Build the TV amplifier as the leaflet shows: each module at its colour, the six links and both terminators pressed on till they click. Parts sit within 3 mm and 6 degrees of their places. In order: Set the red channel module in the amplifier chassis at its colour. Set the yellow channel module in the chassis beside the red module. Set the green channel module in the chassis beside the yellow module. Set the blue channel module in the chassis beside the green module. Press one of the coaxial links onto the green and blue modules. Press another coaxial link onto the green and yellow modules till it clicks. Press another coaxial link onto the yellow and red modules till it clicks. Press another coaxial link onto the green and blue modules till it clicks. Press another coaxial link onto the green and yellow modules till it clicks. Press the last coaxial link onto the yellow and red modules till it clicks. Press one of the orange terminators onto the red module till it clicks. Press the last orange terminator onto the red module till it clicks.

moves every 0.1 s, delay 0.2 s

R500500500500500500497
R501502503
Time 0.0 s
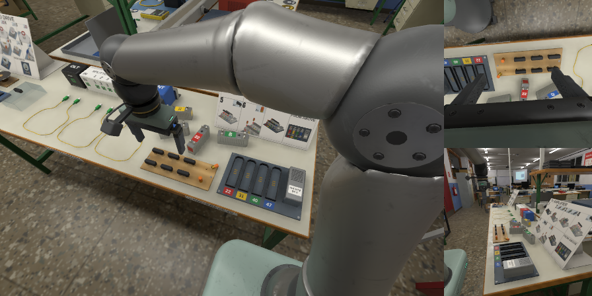C553 R458605331500600500405500533110e530526280

R502506508500501500492
R505513516500502500500
R508520525500502500490
R510525533500503500500
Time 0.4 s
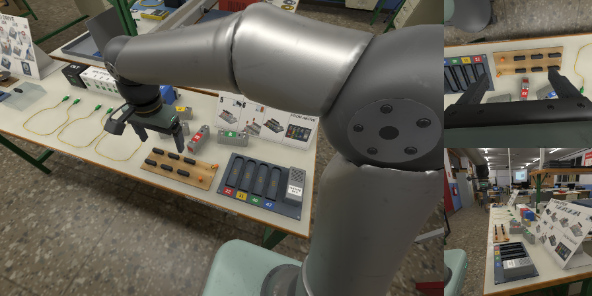C553 R459607334500600500406500534099e530526282

R511529538500504500490
R511530539500504500500
R512531540501503500490
R512531540501503500500
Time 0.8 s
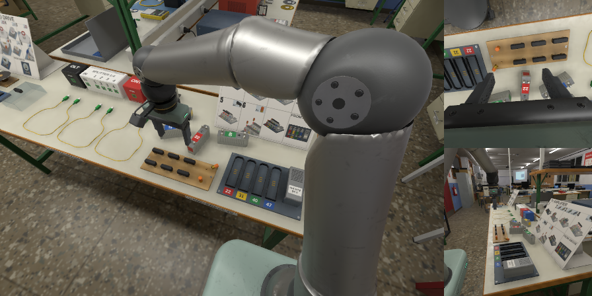C553 R463618349500600499408501538079e529531292

R511530540500504500491
R512531539500504500500
R512532539501504500492
R511530537501503501500
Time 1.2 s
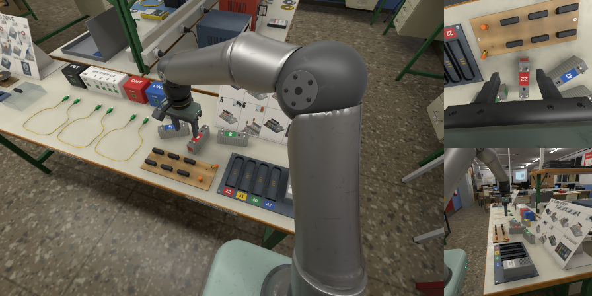C553 R469634369500600499410501544060e528542309

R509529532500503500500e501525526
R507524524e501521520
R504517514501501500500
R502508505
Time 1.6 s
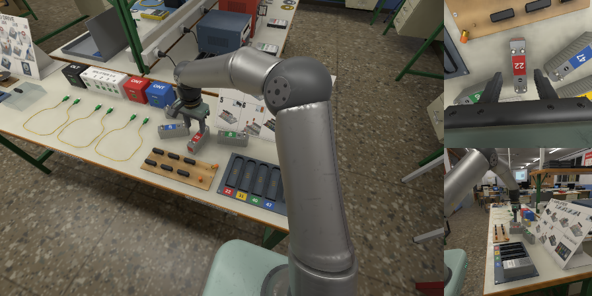C553 R473646382500600499412501548052e527551318

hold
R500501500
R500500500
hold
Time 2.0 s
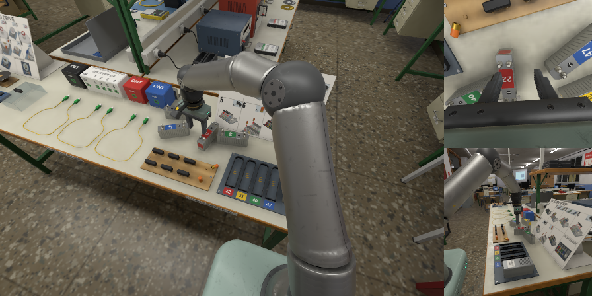C553 R474649384500600500412500548052e527554321

R503499501
R507498503
R514497507500501500500
R522496511
R521499510
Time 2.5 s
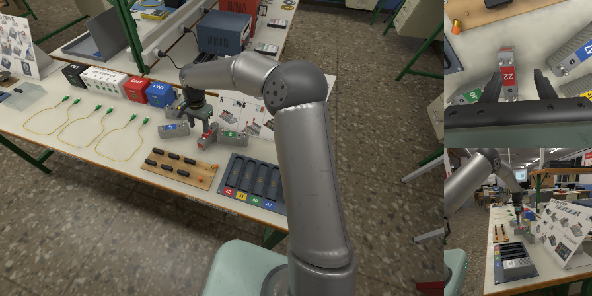C553 R476648385500600500413500548052e528554321

R514503506
R506504503
R502502501500501500500
hold
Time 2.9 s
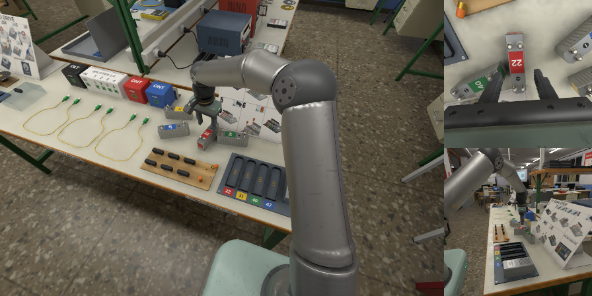C553 R484649389500600500413500549052e532554321

hold
R500501500500500500496
R500506500
R500513500
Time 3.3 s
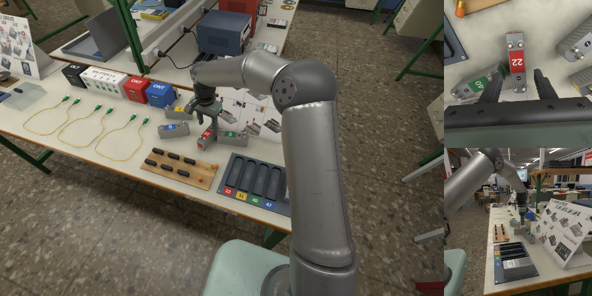C553 R484649389500600500413500550048e532554321

R500522501
R500528501
R500523500
R500515500
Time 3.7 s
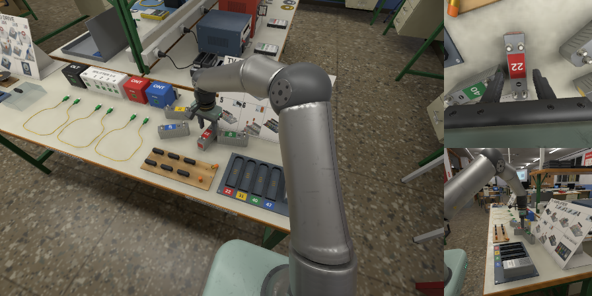C553 R484656389500600500413500550048e531556323

R500506500500499500500
hold
hold
R500500500500500500460
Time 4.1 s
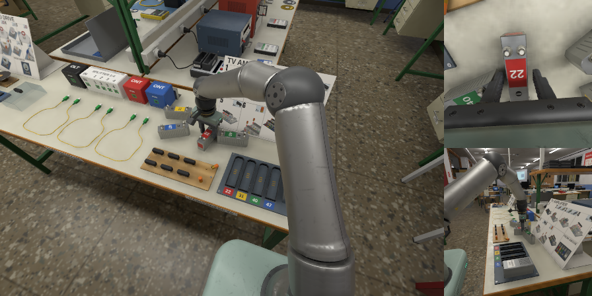C553 R484662389500600500413500549048e530559325

R500500500500500500460
R500500500500500500460
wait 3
R500500500500500500490
R500500500500500500490
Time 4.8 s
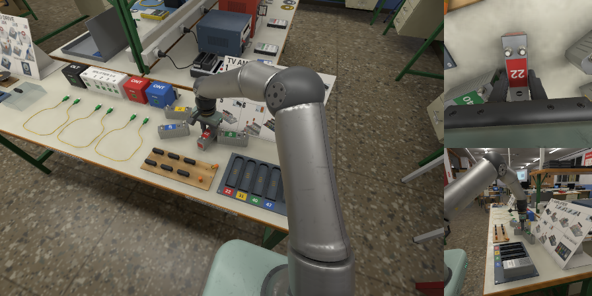C553 R484662389500600500413500549031e530559325

R500500499500500500490
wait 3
R500494500
R500485500
R500471500
R501459499
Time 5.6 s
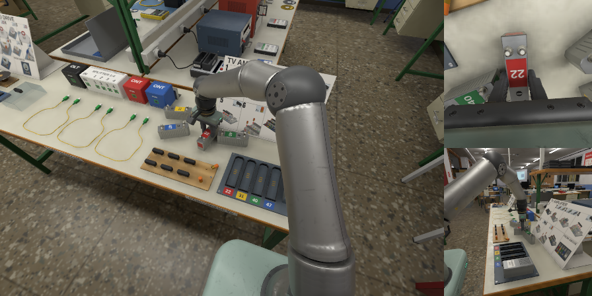C553 R484659389500600500413500549031e531558324

R506453492500499500500e511479483
R512456483500498500500
R520472471500497500500
R525491461499495500500
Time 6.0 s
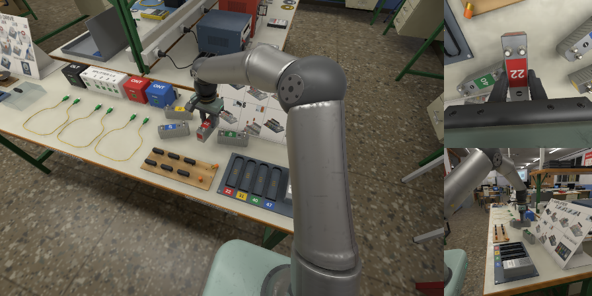C553 R486642386500600500412500548031e533551319

R528507458499495500500
R528516459500495500500
R527520459500495500500
R527521460499495500500
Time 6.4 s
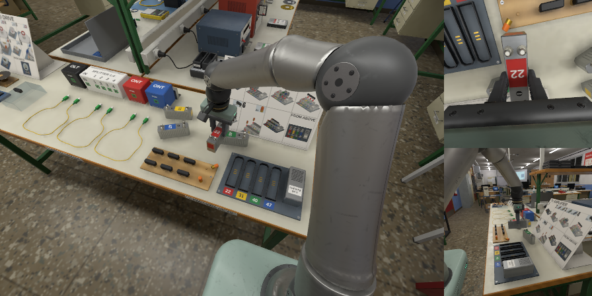C553 R497640370500600500409500542031e541539306

R525521463499495500500
R521520469500496500500
R514516479
R507511489500499500500
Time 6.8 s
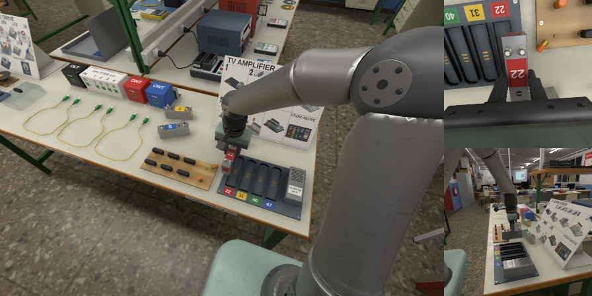C553 R508650353500600500406500535031e546532297

R503505496
R501501499
hold
hold
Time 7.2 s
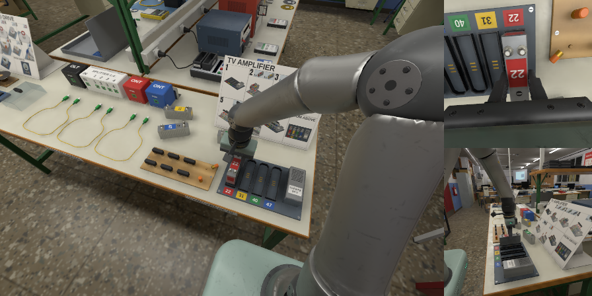C553 R511654348499600500406499533031e546531295

R500502500497499500500
R500505499494499501500
R500506500
R500506500
R500504501
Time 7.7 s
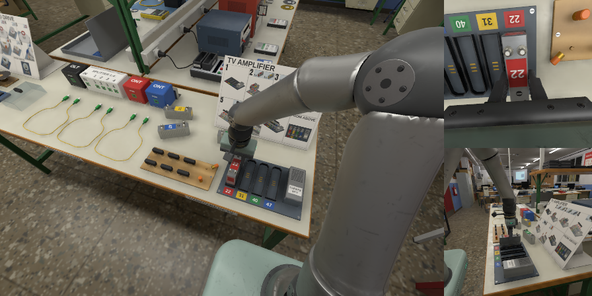C553 R511656348499600496405500532031e547533298

R501502503
R501502502502500500500
R500504499504500499500
R499504499504500499500
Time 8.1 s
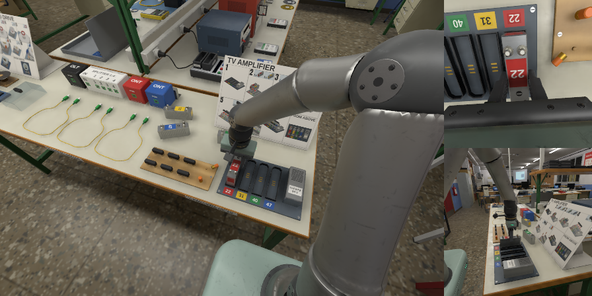C553 R511658349499600495405500533031e548534300

R500504499502500499500
Re501500502
hold
hold
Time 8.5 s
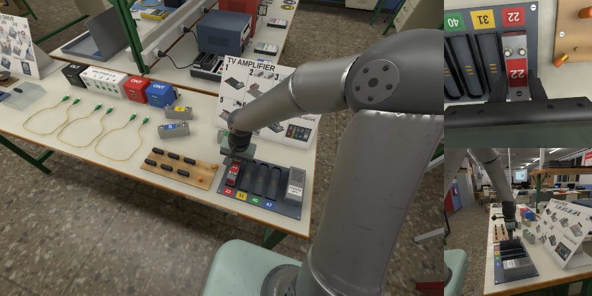C553 R511660349500600500405500532031e546534299

hold
R500501500500500500510
R500501500500500500508
hold
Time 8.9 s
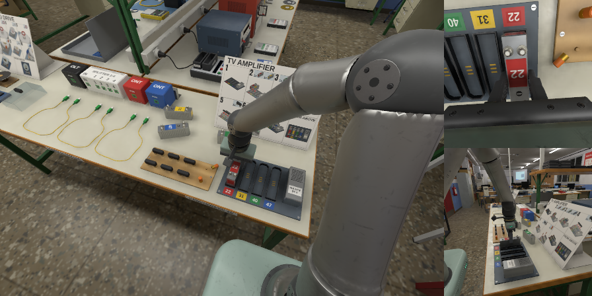C553 R511660349500600500405500533031e546534299

hold
hold
hold
R500494500
R499485500
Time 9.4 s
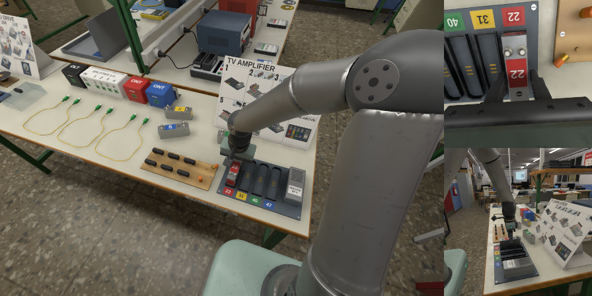C553 R511660349500600500405500533039e546534300

R496473504501499500500
R492465510502498500509
R482468522504497500500
R471478534507495500516
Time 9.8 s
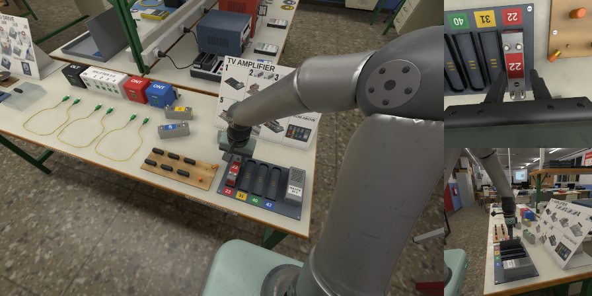C553 R510652350500600501405500532039e547532295

R466489541508493500500
R465494542509493500509
R465498542509493500500
R464500543509493500508e485519525
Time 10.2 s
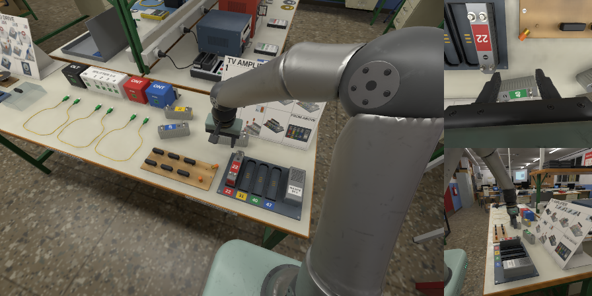C553 R497643365499599511403497523066e543532297

R464500544510493500500e484520525
R464500543510493500509
R464500542510493500500
R465500543510493499509
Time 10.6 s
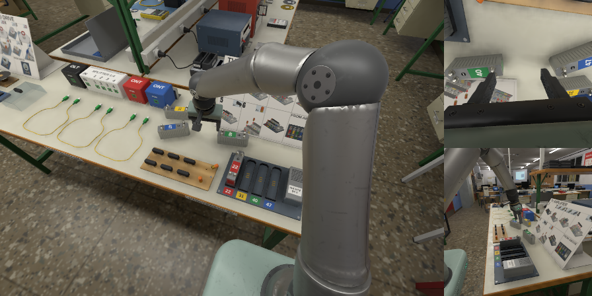C553 R481643384498597525401495512083e535541308

R464499543510493499500
R464499543510494498508
R464500543510494498500
R465501543510493498508
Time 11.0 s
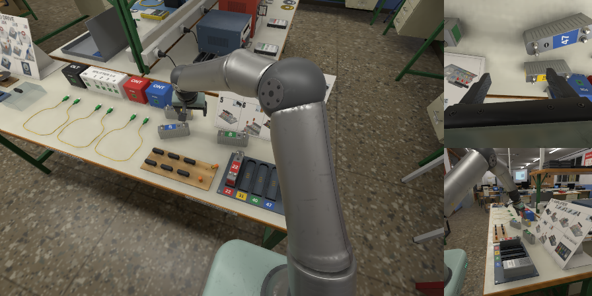C553 R464642405496592539400496500100e522554319

R467502540509494498500
R471504535508495498500
R480506525506496499500
R489507514504498500500
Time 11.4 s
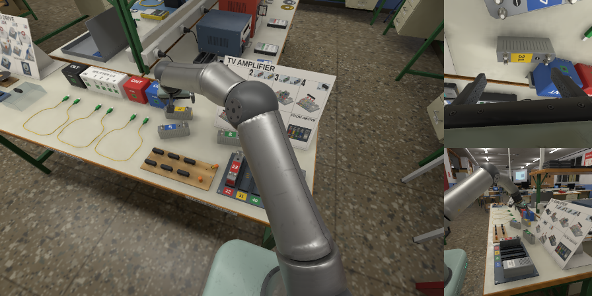C553 R449643422495587550400499491108e509570326

R496504506
hold
hold
hold
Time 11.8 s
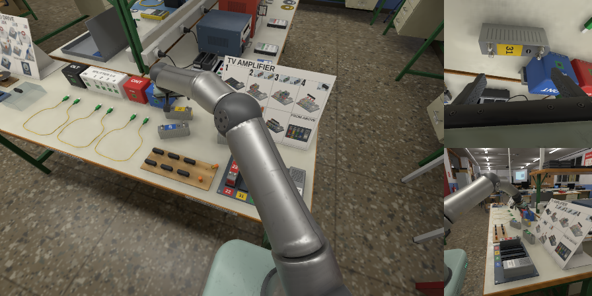C553 R446645426494585553401500489108e506575327

R500505500
R500511500
R500519500500499500500
R500523500e501510505
R500519500
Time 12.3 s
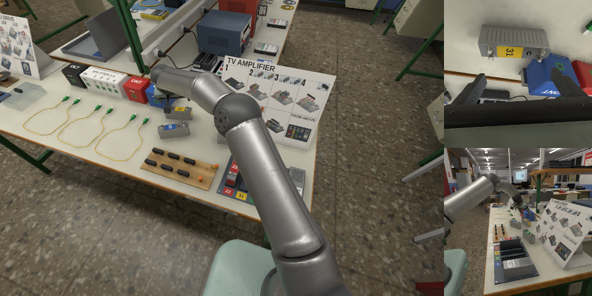C553 R446648426494585553401500489108e506576328

R500512500
hold
R500502500
hold
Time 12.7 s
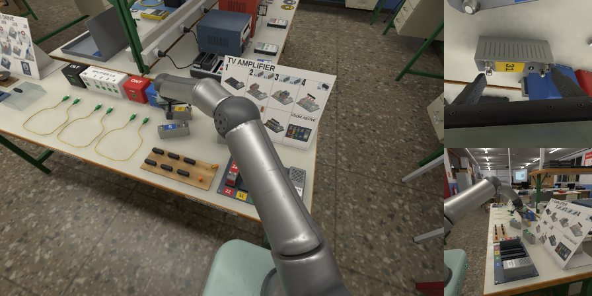C553 R446655426494585553401500488108e506579329

R500500500500500500460
R500500500500500500460
R500499500500500500460
R500501500500500500490
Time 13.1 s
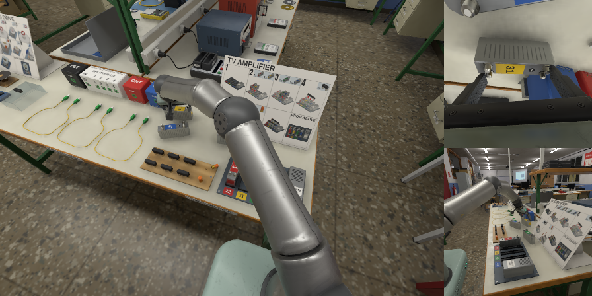C553 R446655426494585553401500488101e506579329

R500501500500500500490
R500501500500500500490
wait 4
R500494500
R500486499
R504472497500503500500
R510463491500507500500
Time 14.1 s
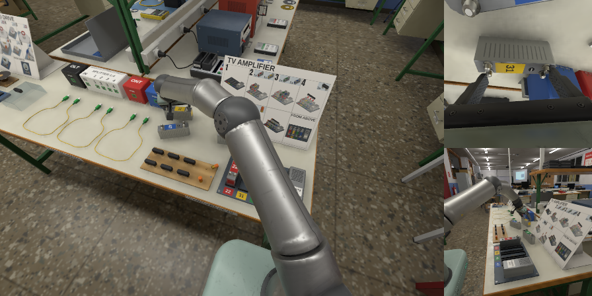C553 R446655426494585553401500488102e506578329

R519462482501512500500
R528468473500518500500
R534477467500522500500
R537484464500524499500e507465475
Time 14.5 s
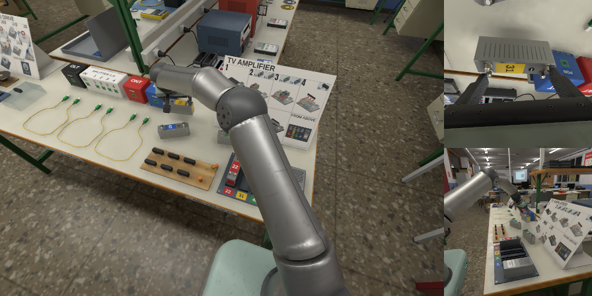C553 R451641421499585553400500499102e508567324

R538488462499525499500
R538490463499525500500
R538491462500525500500
R538491461500525500500
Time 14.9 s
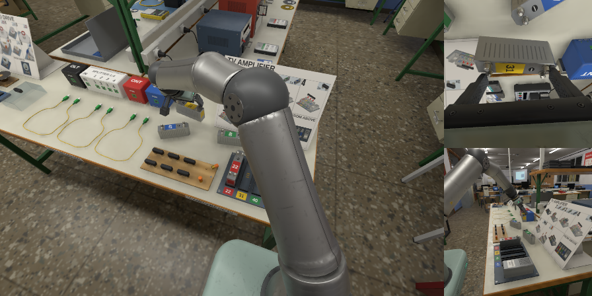C553 R467633406518585550406500534102e511551313

R538491461500525500500
R538491461499525500500
R537491460499525500500
R537491460500525499500
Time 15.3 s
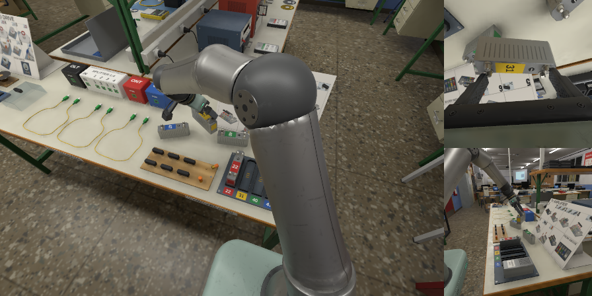C553 R483629389535585540425500566102e514541302

R537491460500525499500
R536491460499525500500
R536492460499525500500
R536494460500525500500
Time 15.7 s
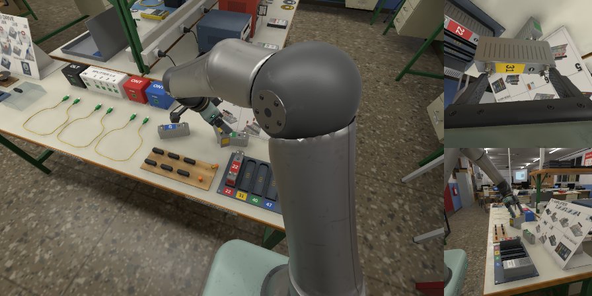C553 R500625372547585524455500589102e519533292

R535501460500525500500
R533511462499524500500
R527526470499520500500
R519538479500514499500
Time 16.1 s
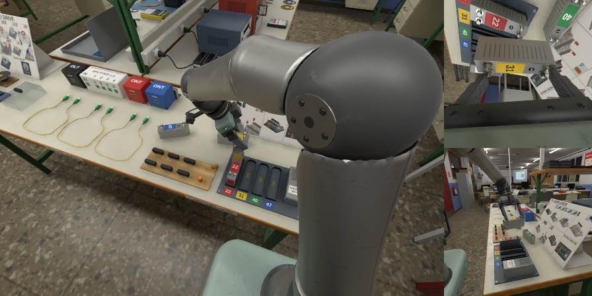C553 R518624352553585503495500600102e526527283

R510543488500508499500
R503540494
R501529498
R500517500
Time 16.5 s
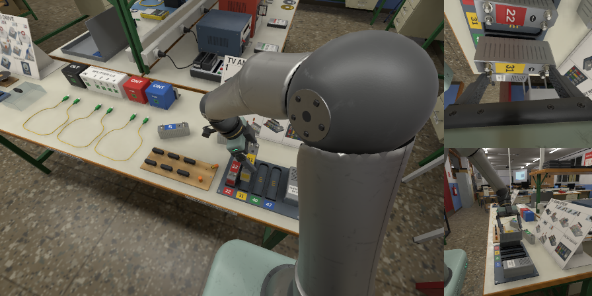C553 R525639344553585493513500599102e524529287

R500508500
hold
hold
hold
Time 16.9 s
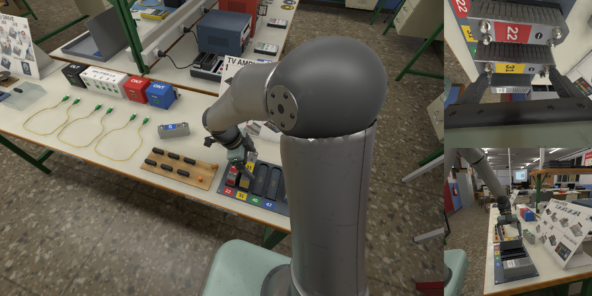C553 R525648344553585493514500599102e522532292

R500502501497500502500
R500504501495500503500
R501506501e504504509
R500506500499500500500
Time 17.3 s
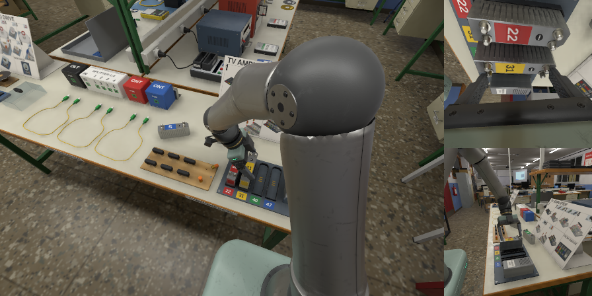C553 R525649344551585490514503599102e522533293

R500504502
R501501503
R501502501502500500500
R499504498504500499500
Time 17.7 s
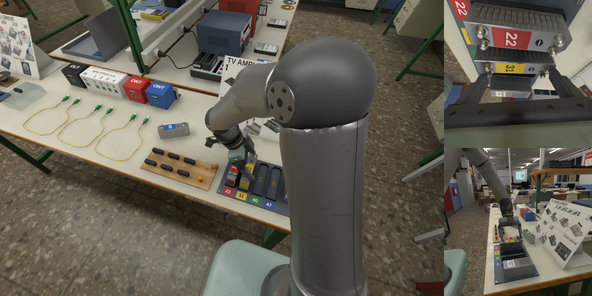C553 R525651345551585488514506599102e523534296

R499505498504500498500
R499504499503500499500
hold
R500500500
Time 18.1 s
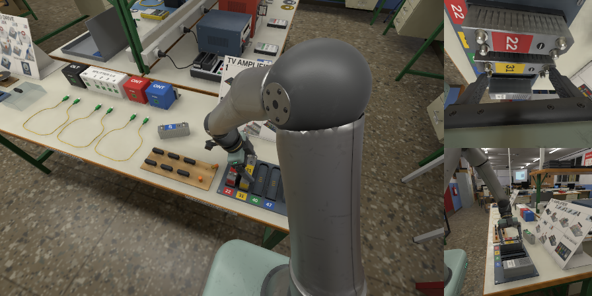C553 R525653344552585492513501599102e522534296

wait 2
R500501500500500500510
hold
R500500500
hold
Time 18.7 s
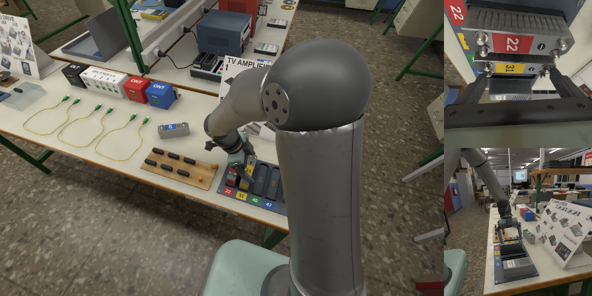C553 R525654344552585493513500599110e521535296

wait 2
R500494500
R499487502500500501491
R495484513501500505500
R491485526501501509476
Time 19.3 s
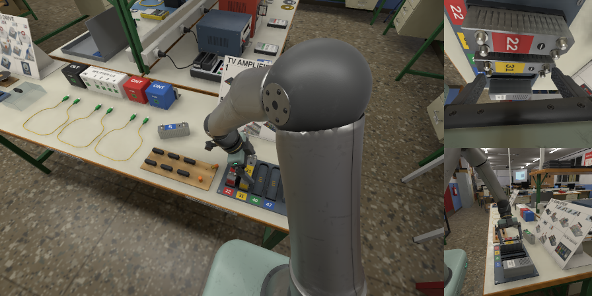C553 R525653344552585493513500599110e522534295

R487490538502501514500
R483496547503501518484
R481499551503501520500
R481501551503501520487
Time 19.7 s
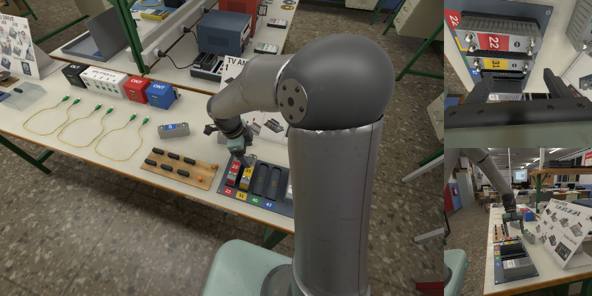C553 R520646357537593495515500599070e527534298

R482502548503500518500
R484504542503500516496
R489506529503501512500
R494507516502501507500
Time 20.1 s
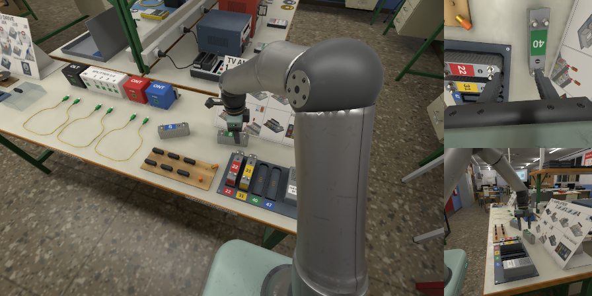C553 R513646376512599498516500599055e531539306

R497504506
hold
R500500500
hold
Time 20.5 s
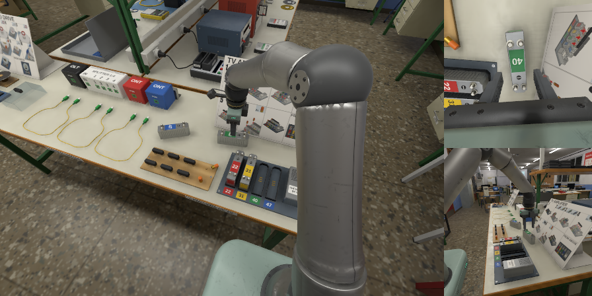C553 R510649385500600500517500599051e534543311

R500502500500500500497
R499506500500500500497
R499513500
R500522500500499501500
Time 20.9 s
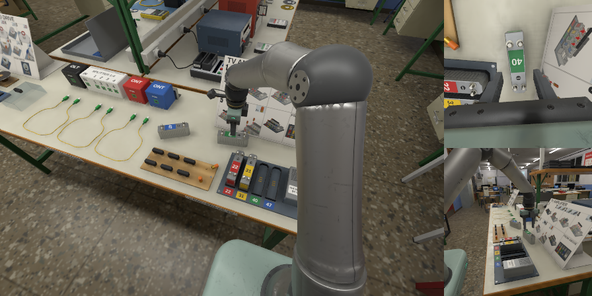C553 R510649385500600500516500599048e534543311

R500528499
R500523500
R500515500
R500507500
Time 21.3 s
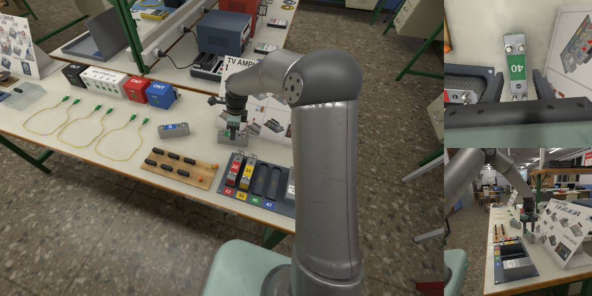C553 R509658385499600500516500599048e534547315

R500502500
hold
R500500500500500500460
R500500500500500500460
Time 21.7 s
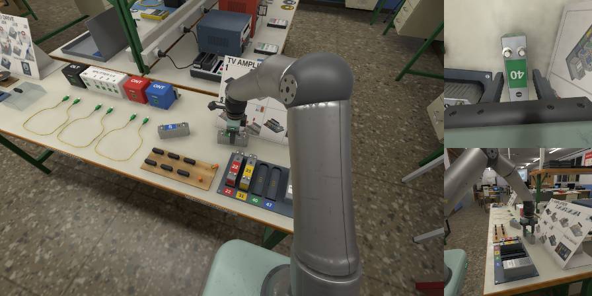C553 R509662385499600500516500599048e533548317

R500500500500500500460
R500500500500500500490
R500500500500500500490
R500500500500500500490
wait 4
R500493500e504498499
R501484499
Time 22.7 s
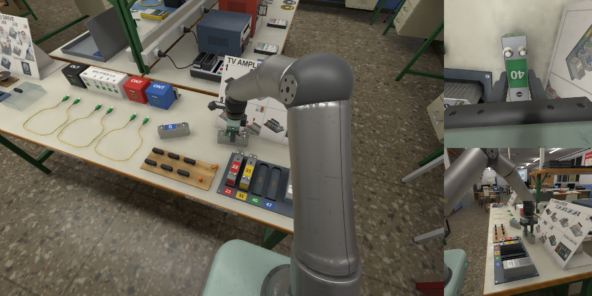C553 R509662385499600500516500599031e533548317

R503471495500496500500
R506461489500489500500
R512459478500481500500
R517463469500473500500
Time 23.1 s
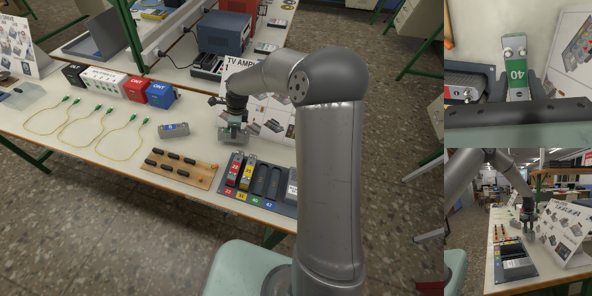C553 R511650383499600500508500600031e536542311

R521470463499467500500
R523477460499464499500
R523481458500463500500
R523483457500463500500
